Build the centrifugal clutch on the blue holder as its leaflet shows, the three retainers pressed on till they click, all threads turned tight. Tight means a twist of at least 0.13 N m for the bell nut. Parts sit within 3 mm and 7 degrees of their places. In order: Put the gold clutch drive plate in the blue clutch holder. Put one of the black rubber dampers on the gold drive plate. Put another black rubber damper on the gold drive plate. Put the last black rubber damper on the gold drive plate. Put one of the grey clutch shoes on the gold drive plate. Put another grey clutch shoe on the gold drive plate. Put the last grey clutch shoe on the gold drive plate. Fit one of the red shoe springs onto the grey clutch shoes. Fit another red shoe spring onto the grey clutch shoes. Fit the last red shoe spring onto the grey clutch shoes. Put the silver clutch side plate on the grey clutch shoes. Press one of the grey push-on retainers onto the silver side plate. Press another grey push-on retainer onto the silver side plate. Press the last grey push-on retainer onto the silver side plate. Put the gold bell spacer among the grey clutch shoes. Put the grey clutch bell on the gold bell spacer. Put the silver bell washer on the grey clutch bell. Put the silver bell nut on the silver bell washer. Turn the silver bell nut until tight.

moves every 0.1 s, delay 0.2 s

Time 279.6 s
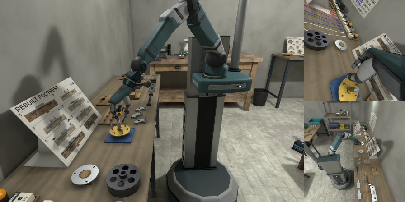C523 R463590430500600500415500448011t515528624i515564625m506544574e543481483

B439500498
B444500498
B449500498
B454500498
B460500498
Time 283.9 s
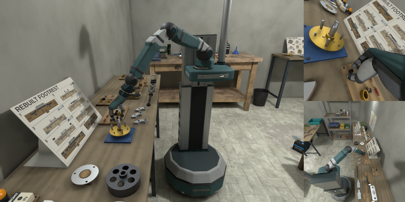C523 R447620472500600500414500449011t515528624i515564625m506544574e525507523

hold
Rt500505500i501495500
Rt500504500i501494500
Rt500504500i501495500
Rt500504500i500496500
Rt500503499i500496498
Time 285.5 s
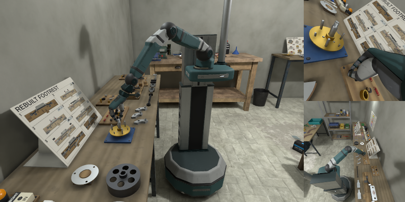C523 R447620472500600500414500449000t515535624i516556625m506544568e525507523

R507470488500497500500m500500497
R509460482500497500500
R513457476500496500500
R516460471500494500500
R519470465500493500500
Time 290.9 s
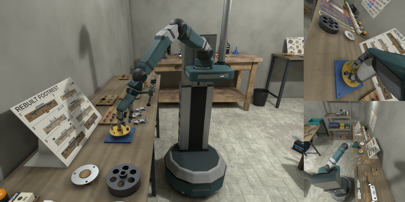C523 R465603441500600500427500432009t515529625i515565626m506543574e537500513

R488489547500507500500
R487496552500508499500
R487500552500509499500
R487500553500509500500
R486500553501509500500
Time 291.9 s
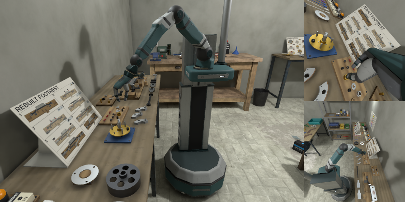C523 R452596492500600499410499457009t515529625i515565626m506543574e536485536

R492532531501505499500
R495534516500503500500
R498529506
R500522502
R500513501
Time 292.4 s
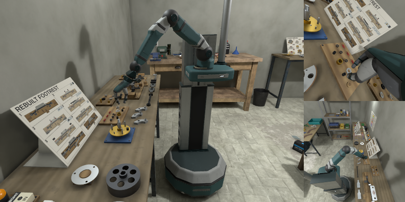C523 R449611505500600500406500465009t515529625i515565626m506543574e528491539

R500506501
hold
hold
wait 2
R500503498
R499508498500499500500
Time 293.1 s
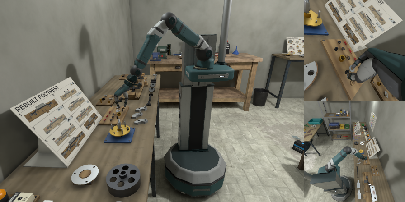C523 R449615505500600500406500465009t515529625i515565626m506543574e526493539

R499511498
R499511499
R500509500
R500506500
hold
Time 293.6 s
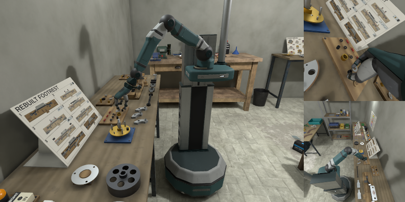C523 R448620505500600500407500464009t515529625i515565626m506543574e524497537

hold
hold
Rt500506500i500494500
hold
Ri500494500
Rt500505500i501493500
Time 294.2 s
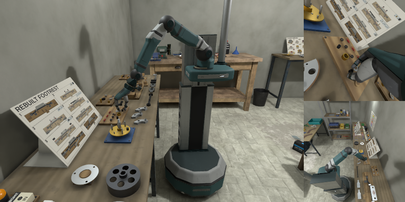C523 R448620505500600500407500464004t515533625i515561626m506543574e524497537

Rt500505500i501493500
Rt501502499i501496499
Rt501506498i501494497m500500499
Rt501510496i501490496m500500497
Ri501491496
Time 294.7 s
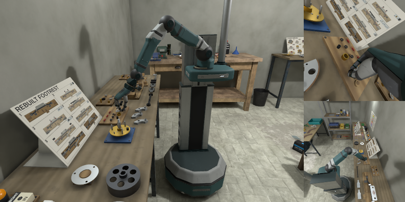C523 R448620505500600500407500464001t515535625i516557626m506543574e524497537

Rt501511497i502490497m500500497
Rm500500497
Rt501510497m500500497
hold
R501496495500499500500m500500497
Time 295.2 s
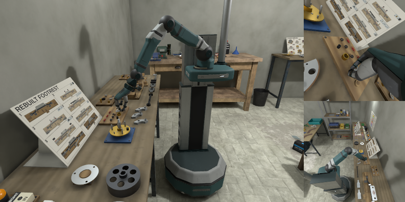C523 R448620505500600500407500464000t515536624i516557626m506543569e524497537

R501488486500497500500
R501481474500495500500
R502476463500494499500m500500497
R502476456500493499500
R502481452500492500500
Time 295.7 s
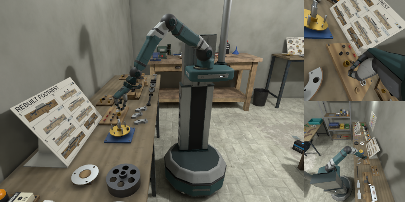C523 R449613495500600500409500459000t515536624i517557626m506544566e527495534

R502487449500492500500t502510497m500501498
R503493447500492500500
R503497447500492500500
R503499447499493500500
R503502452499494501500
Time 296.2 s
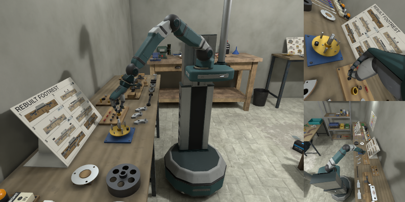C523 R450607468500600501416501445000t515536624i517557626m506545563e530499524

R503505460499494501500
R503507472500496500500
R502509483500498500500
R501508492
hold
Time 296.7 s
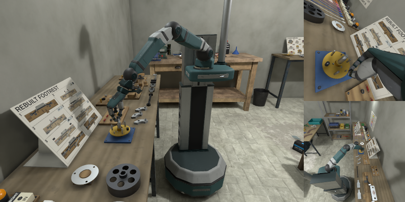C523 R451610450501600501421501438000t515536624i517557626m506545563e529508515

hold
hold
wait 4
R500501500
R499501500
R499502500
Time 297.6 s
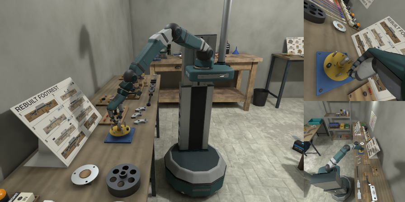C523 R451611449500600500421500438000t515536624i517557626m506545563e529509515

R500504500
R500506500
R500506500
R500505500
R500505500
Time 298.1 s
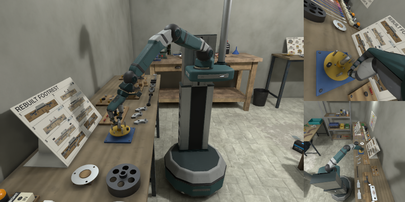C523 R451613449500600500421500438000t515536624i517557626m506545563e529510514

R500505500
R500504500
hold
hold
hold
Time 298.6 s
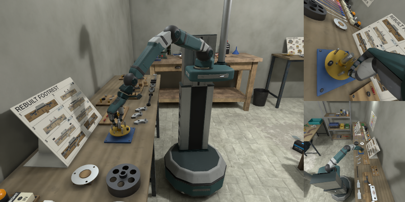C523 R451615449500600500421500438000t515536624i517557626m506545563e528511514

Rt502506498i501493498
Rt500501500i500498500
Rt500498500i500501500
Rt500496500i500503500
Rt500494499i499507499m500500501
Rt500494500i499507499m500500504
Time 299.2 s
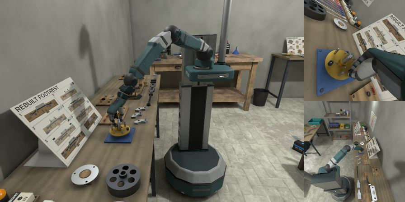C523 R451615449500600500421500438002t515534625i516558626m506545563e528511514

Rt500497500i499504499m500499504
Rm500499508
Rt500501500m500500505
Rm500501504
Rm500500502
